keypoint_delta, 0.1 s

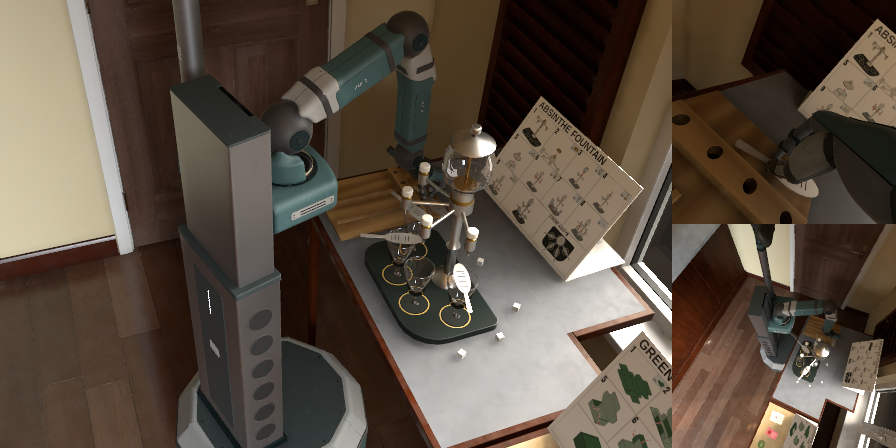R 310 1393 1654, -5 99 9, 89 0 46, 0, tips 22 36 125, 21 56 125, 6 35 76. Base. Camera 1415, 2 67 74, 100 -4 0

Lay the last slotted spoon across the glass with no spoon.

R502501493502500497502500497t505501502i501502501m500500499 B500500500
